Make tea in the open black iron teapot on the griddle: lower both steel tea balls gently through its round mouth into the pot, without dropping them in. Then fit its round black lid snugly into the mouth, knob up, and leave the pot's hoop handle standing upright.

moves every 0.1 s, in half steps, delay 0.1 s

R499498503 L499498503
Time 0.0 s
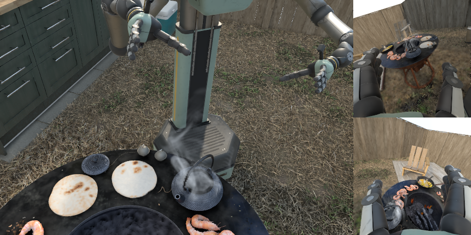C541 R494588414545510411415473454126t500425645i523574647m500574647r477574647e448640520 L616645470417513446454539580126t500576645i523426647m500426647r477426647e673628586

Ri500503499r500503499
Ri500511495r500511495
Ri500517491r500517491
Ri500520489r500520489
hold
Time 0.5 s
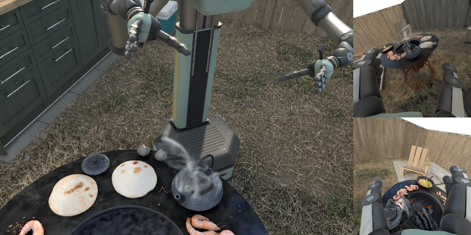C541 R494588414545510411415473454126t500425645i523585641m500574647r477585641e448640520 L616645470417513446454539580126t500576645i523426647m500426647r477426647e673628586

Ri500513491r500513491
Ri500507494r500507494
hold
Ri500504496r500504496
Re490494506
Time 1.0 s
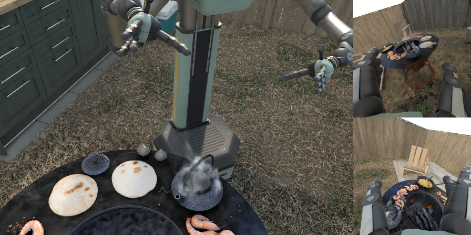C541 R494588414545510411415473454126t500424645i523599633m500574647r477599633e448640521 L616645470417513446454539580126t500576645i523426647m500426647r477426647e673628586

Re471482517
Ri500503498r500503498e459472524
Re457468525
Ri500504496r500504496e461466525
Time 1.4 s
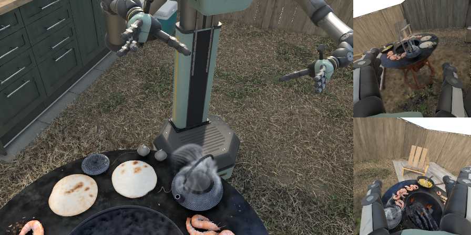C541 R494589414545511411415473454126t500424645i523599632m500574647r477599632e442636524 L616645470417513446454539580126t500576645i523426647m500426647r477426647e673628586

Rt500502500m500498500e466470522
R506504503502504499500t500505500i500502498m500495500r500502498
R514514504503508498500t500509500m500492500
R523526503508512498500t500510500m500490500
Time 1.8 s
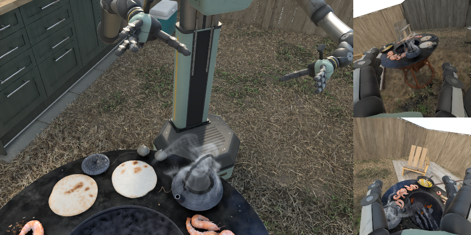C541 R494589414544511411415473455126t500426645i523602629m500571647r477602629e436631528 L616645470417513446454539580126t500576645i523426647m500426647r477426647e673628586

R530536503511518496500t500510500m500489500e507506496
R537548504513524495500t500509500m500489500e513510490
R542558505518528494500t500507499m500489499e523518480
R547560505519530493500t500506499m500489499e533526469
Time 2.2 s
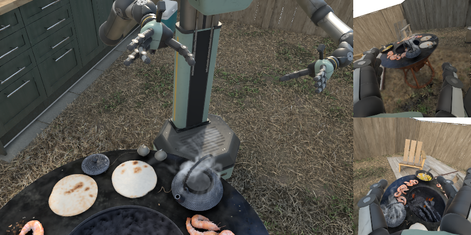C541 R501599414530518406408480467101t500439646i523603629m500557647r477603629e439634526 L616645470417513446454539580126t500576645i523426647m500426647r477426647e673628586

R544558504518528494500t500506500m500489500e533522469
R533544504514522496500t500507500m500489500e526520478 L501500502
R521526504508514498500t500508500m500489500e519512489
R518520503506510499500t500509500m500488500e504500491
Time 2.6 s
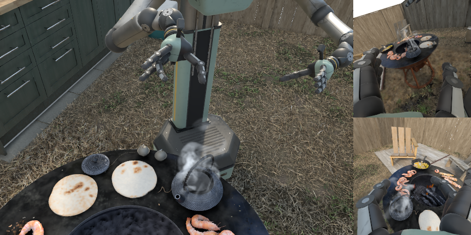C541 R509609415514528405403486482084t500444645i523603629m500546647r477603629e445638522 L616645470417513446454539580126t500576645i523426647m500426647r477426647e673628586

R520518502505510497500t500509500m500488500
R520518502507510496500t500509499m500494500
R523520503507510496500t500509500m500495500e435382413
R520522502507512496500t500509500m500496500e436342387
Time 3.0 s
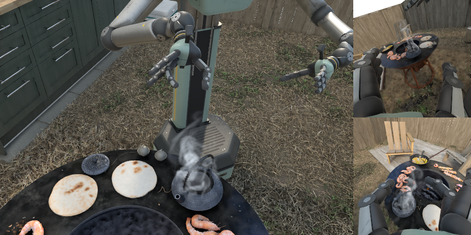C541 R513614415508533406401489488063t500453645i523603629m500534647r477603629e440631517 L616645470417513446454539580126t500576645i523426647m500426647r477426647e673628586

R511528503508512498500t500509500e466358402
R508526502508512498500t500510500e497418432
R512524505508512498500t500508499i500498502m500487497r500498502e516470456
R522530506511514498500t500501500i500500501m500499500r500500501e529514462
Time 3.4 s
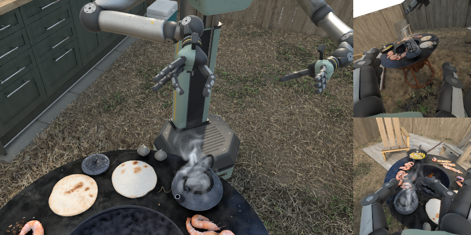C541 R516620415500538407400492497050t500463645i523603629m500530647r477603629e431602496 L616645470417513446454539580126t500576645i523426647m500426647r477426647e673627586

R536546507514520496500t500502500m500502500e558546457
R546560503518528494500t500502500e579566449
R552564502519530493500e595574452
R552564502521530492500i500501499r500501499
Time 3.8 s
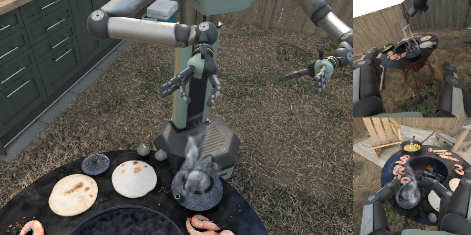C541 R521629415486546412401494512045t500466645i523602630m500529646r477602630e442608487 L616645470417513446454539580126t500576645i523426647m500426647r477426647e673628586

R549562504521530492500
R544560504519530493500
R543562503519528493500
R540560497518526494500
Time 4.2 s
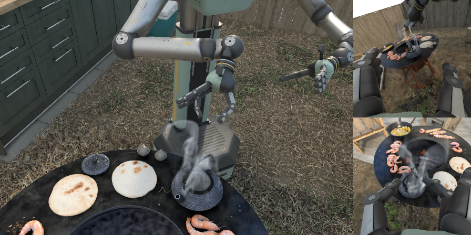C541 R532644415470560425406495534045t500468645i523601630m500530646r477601630e463622480 L617645470417513446454539580126t500576645i523426647m500426647r477426647e673628586

R531560494516524495500e569524488
R519552489511520496500e550508487
R507544489507514496500e534506494
R500532488505508497500e521508500
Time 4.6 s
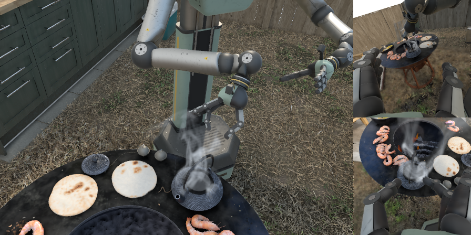C541 R539657414460569439414494550045t500468645i523601630m500530646r477601630e477627477 L617645470417513446454539580126t500576645i523426647m500426647r477426647e673628586

R494522490
R492512491
hold
hold
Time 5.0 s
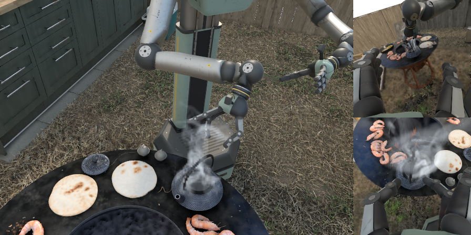C541 R539663411459571443415494553045t500468645i523601630m500530646r477601630e479629477 L617645470417513446454539580126t500576645i523426647m500426647r477426647e673628586

hold
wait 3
R498496504
hold
R498498501
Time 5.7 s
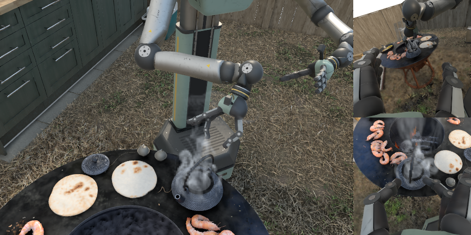C541 R538663412459571442415494553045t500468645i523601630m500530646r477601630e479629477 L617645470417513446454539580126t500576645i523426647m500426647r477426647e673628586

hold
Ri500501499r500501499
R498502501t500504500m500497500
R499504498t500507500m500493500
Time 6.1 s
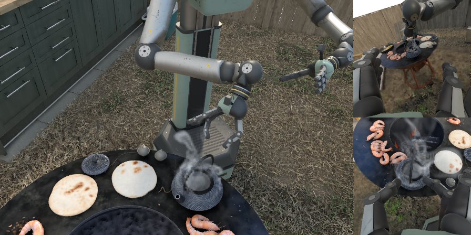C541 R538663411459571442415494553044t500468645i523601631m500530646r477601631e479629478 L617645470417513446454539580126t500576645i523426647m500426647r477426647e673628586

R497512495t500511500m500490500e505498497
R497518490t500505499m500493499e505498497
R492524486t500501500m500501500
R490528483t500501500m500500501
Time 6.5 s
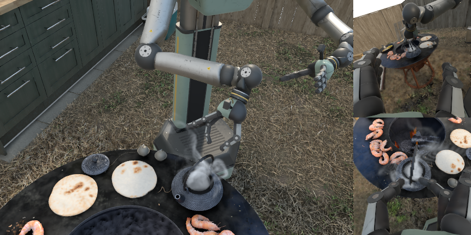C541 R538666409459571442415494553028t500476645i523601631m500522646r477601631e479628477 L617645470417513446454539580126t500576645i523426647m500426647r477426647e673628586

R487526482t500504501m500497501
R488522484m500496500
R490514487t500505500m500495500
R494508494t500502499m500497499
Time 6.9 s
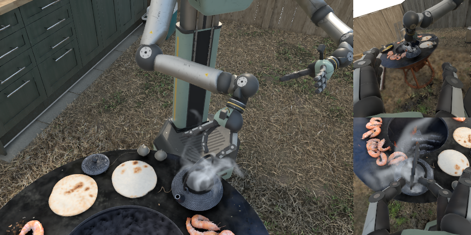C541 R535672405459571443415494553023t500479645i523601631m500520646r477601631e480630479 L616645470417513446454539580126t500576645i523426647m500426647r477426647e673628586

R498504497501500502500t500511496i500500499m500483494r500500499
R502500496501496506500t500502500i500502498m500499500r500502498
R508498493503490512500t500505499i500502498m500494498r500502498
R513500490504486519500t500514495i500501499m500482492r500501499
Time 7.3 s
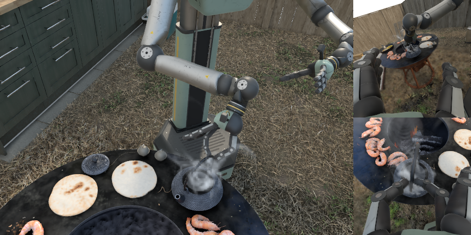C541 R536673404458570442415490551010t500484644i523599632m500512644r477599632e481630479 L617645470417513446454539580126t500576645i523426647m500426647r477426647e673628586

R515504486507484524500t500522489i500497503m500469482r500497503
R516506484508482525500t500496502i500498502m500506503r500498502
R515510482507482528500t500493503i500504496m500512506r500504496
R515514482507482528500t500491504i500505496m500514506r500505496
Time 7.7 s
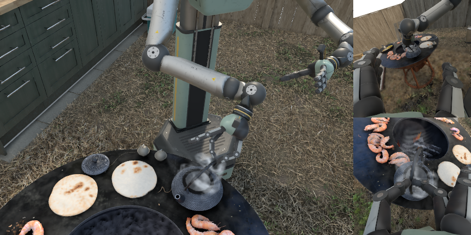C541 R539674401453565440412472539002t500487643i523597634m500507643r477597634e486628476 L617645470417513446454539580126t500576645i523426647m500426647r477426647e673628586

R515518482509480527500t500493503m500511504
R513518483508480525500t500498500m500502500
R514520485506482526500t500501499i500504496m500498499r500504496
R514522487506482526500t500502499i500503497r500503497
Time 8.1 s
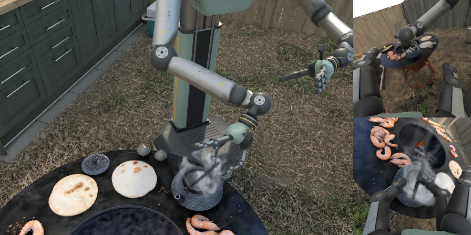C541 R542678396449558437416452524021t500481646i523600631m500519648r477600631e492627473 L616645470417513446454539580126t500576645i523426647m500426647r477426647e673628586

R514526487507480528500
R510530489509480527500
R509532492508480525500
R506536494506482526500
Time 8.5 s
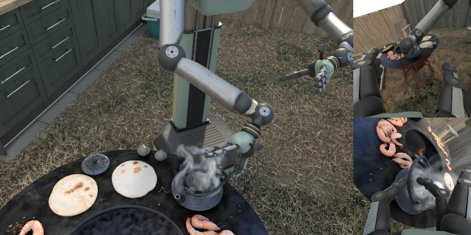C541 R545684393447550432426434509017t500482645i523600632m500517647r477600632e499625472 L617645470417513446454539580126t500576645i523426647m500426647r477426647e673628586

R503538498506482526500
R500536500507482524500
R498530501506486518500
R497520502504492511500
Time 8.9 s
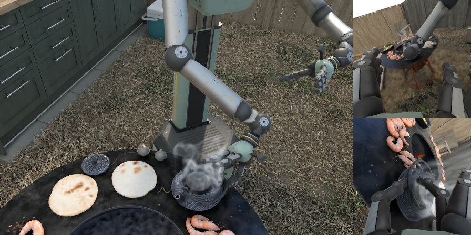C541 R546693392447543427440420496017t500482645i523600632m500517647r477600632e506626472 L617645470417513446454539580126t500576645i523426647m500426647r477426647e673628586

R498510504502496508500
R498502504501498502500
hold
Rt500501500
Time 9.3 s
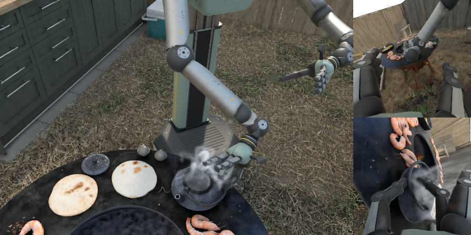C541 R546695393447542426443418494017t500482645i523600632m500517647r477600632e507626473 L617645470417513446454539580126t500576645i523426647m500426647r477426647e673628586

hold
Rt500498500m500502500
R499498503t500497500
R504494507
R509490516
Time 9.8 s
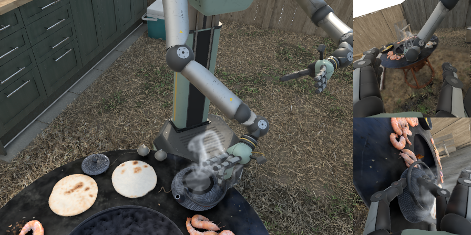C541 R546695393447543426443418494021t500480645i523600632m500518647r477600632e507626473 L617645470417513446454539580126t500576645i523426647m500426647r477426647e673628586

R511472523501502497500
R512452528503504494500t500501500
R506430522504508486500t500501500
R494410517507512480500
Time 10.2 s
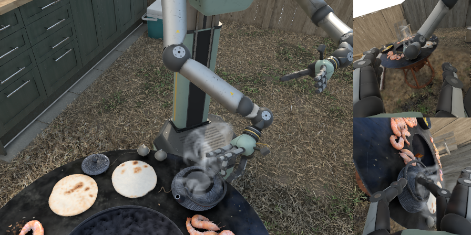C541 R549687398447546428440420494022t500479645i523600632m500518647r477600632e504625472 L617645470417513446454539580126t500576645i523426647m500426647r477426647e673628586

R484400512508514477500
R475400512508514477500
R459418521509514476500
R439444533509514476500
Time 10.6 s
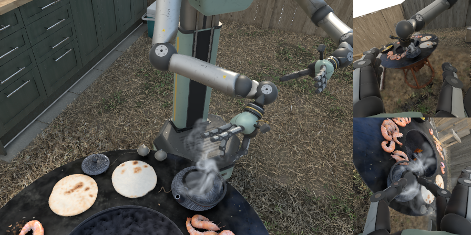C541 R545667401450559436426433496021t500480645i523600632m500519647r477600632e492625472 L617645470417513446454539580126t500576645i523426647m500426647r477426647e673628586

R420466542506516475500
R408480549506516475500
R401488553509514476500
R402490555509514476500
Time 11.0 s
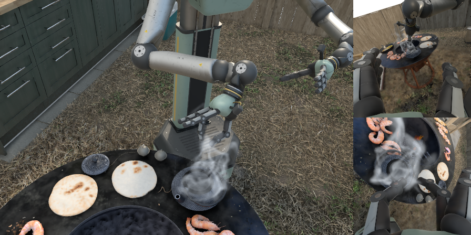C541 R528660410456572445414448501021t500480645i523600632m500519647r477600632e476630480 L617645470417513446454539580126t500576645i523426647m500426647r477426647e673628586

R404488554508516477500
R403488552508516477500
R409500551509514476500
R413514549509514476500
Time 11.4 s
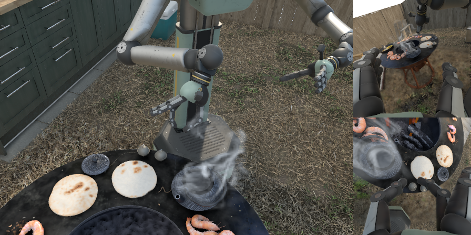C541 R507658422466582455406465507021t500480645i523600632m500519647r477600632e460636496 L616645470417513446454539580126t500576645i523426647m500426647r477426647e673628586

R419536545509516476500
R428558540508516477500
R430574539508516477500
R433578537509514479500
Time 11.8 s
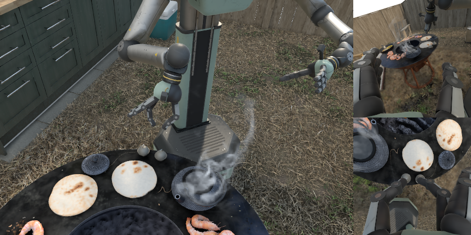C541 R488669432480591464403485517021t500480645i523600632m500519647r477600632e459648523 L616645470417513446454539580126t500576645i523426647m500426647r477426647e673628586

R441578534509512479500
R451576531508512482500
R468562521506508490500
R487540510502504496500
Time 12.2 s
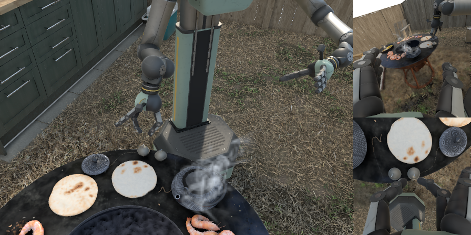C541 R478683438489595470403497524021t500480645i523600632m500519647r477600632e474656535 L616645470417513446454539580126t500576645i523426647m500426647r477426647e673628586

R498522504
hold
R500500500500500500500
R500498500
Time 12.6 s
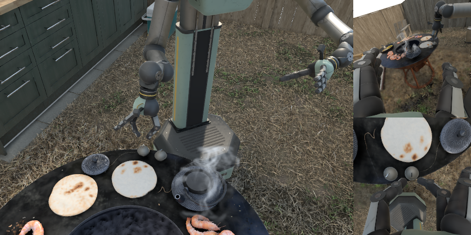C541 R477687439490595471403497525021t500480645i523600632m500519647r477600632e480658538 L616645470417513446454539580126t500576645i523426647m500426647r477426647e673628586

hold
R500506500
R499514498t500501500m500498500
R501526497
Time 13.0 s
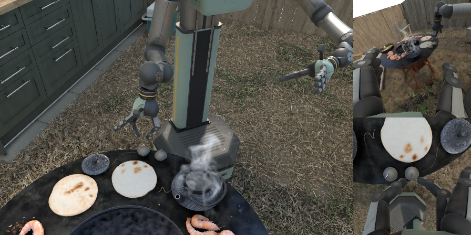C541 R477688439490595471403498525021t500480645i523600632m500519647r477600632e480658538 L616645470417513446454539580126t500576645i523426647m500426647r477426647e673628586

R500536496
R500536496t500502499m500497499
R499532498t500506498i500501499m500492497r500501499
R499522498500500500500t500502500i500503497m500497500r500503497
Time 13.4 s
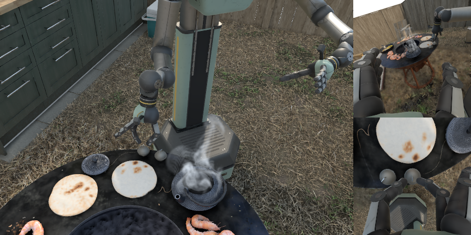C541 R477696437490595471403498525015t500482645i523600632m500515646r477600632e489660538 L617645470417513446454539580126t500576645i523426647m500426647r477426647e673628586

R500512500t500504500m500496500
R498504501t500503501m500498501
Rt500504500i500503497m500496500r500503497
R499500503t500504500m500496500
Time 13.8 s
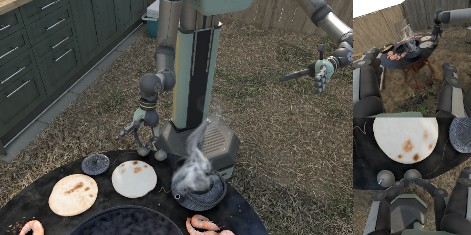C541 R477698437490595471403498525007t500486645i523599632m500511646r477599632e491660538 L616645470417513446454539580126t500576645i523426647m500426647r477426647e673628586

Rt500505500m500496500
Rm500496500
Rt500504500m500498500
Rt500502499m500496498
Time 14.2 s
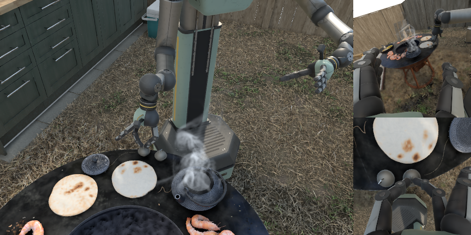C541 R477698437490595471403498525002t500489645i523599633m500509647r477599633e491660538 L617645470417513446454539580126t500576645i523426647m500426647r477426647e673628586

Rt500505497i500501499m500490495r500501499
Rt500508496i500497502m500485493r500497502
Ri500495504r500495504
Ri500494504r500494504
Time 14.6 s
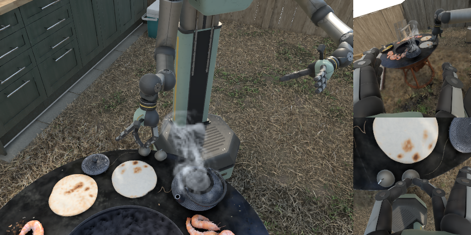C541 R477698437490595471403498525000t500490644i523595635m500507646r477595635e491660538 L617645470417513446454539580126t500576645i523426647m500426647r477426647e673628586

Ri500497502r500497502
Ri500498501r500498501
hold
R498492501
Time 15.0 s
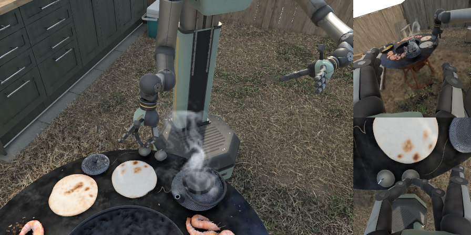C541 R477698437490595471403498525000t500490644i523587642m500507646r477587642e491660538 L617645470417513446454539580126t500576645i523426647m500426647r477426647e673628586

R498480501
R506466494
R517454485499496498500t500508496i500504498r500504498
R535448468499492498500
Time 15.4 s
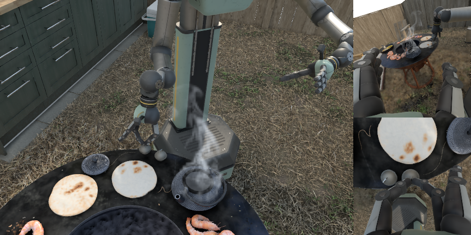C541 R479692436491595471403498524000t500490644i523585643m500507646r477585643e485659536 L616645470417513446454539580126t500576645i523426647m500426647r477426647e673628586

R553450453498490501500
R566456443499488503500
R575460438498486501500
R575466438498484501500
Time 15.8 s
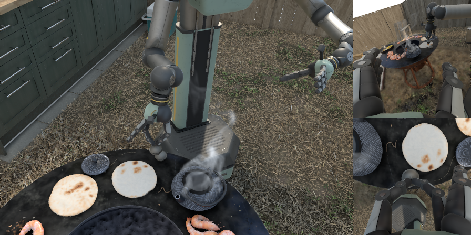C541 R490683426491595470401496517000t500490644i523588640m500507646r477588640e480656525 L616645470417513446454539580126t500576645i523426647m500426647r477426647e673628586

R576468435498484501500
R579470433498486501500
R580474435497486499500
R578480436497484499500
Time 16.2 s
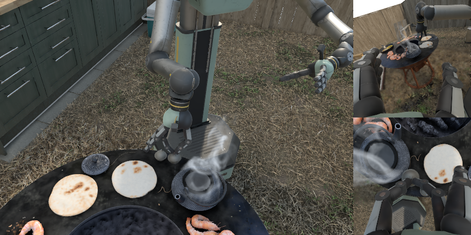C541 R507677411493595468400495506000t500490644i523589640m500507646r477589640e485653509 L616645470417513446454539580126t500576645i523426647m500426647r477426647e673628586

R578484436498484501500
R566494443498488501500
R550508459498490501500
R532516475
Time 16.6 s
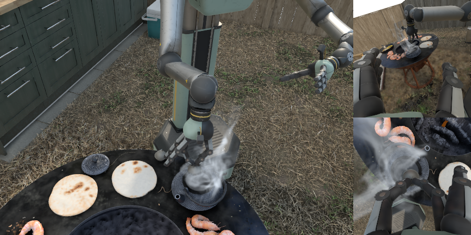C541 R522676398496594467400494496000t500490644i523589640m500507646r477589640e498648497 L617645470417513446454539580126t500576645i523426647m500426647r477426647e673628586

R513516490
R502510499
R499504503
hold
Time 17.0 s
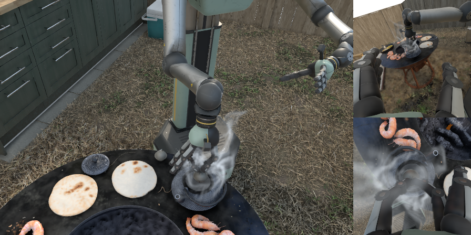C541 R526679395497594466400494494000t500490644i523589640m500507646r477589640e503647495 L617645470417513446454539580126t500576645i523426647m500426647r477426647e673628586

hold
R498506501499498498500
R497514499
R497526499
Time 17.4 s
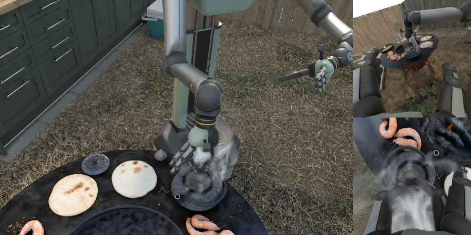C541 R526680395497594466400495493000t500490644i523589640m500507646r477589640e503647496 L617645470417513446454539580126t500576645i523426647m500426647r477426647e673628586

R497534499
R497540499498500501500
R497538499
R497536499
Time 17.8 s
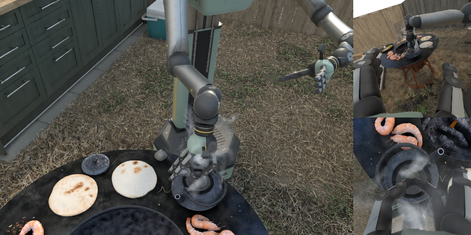C541 R525689394497594466400495493000t500490644i523589640m500507646r477589640e507649499 L617645470417513446454539580126t500576645i523426647m500426647r477426647e673628586

R497530499
R499524498
R498520497
R495514496
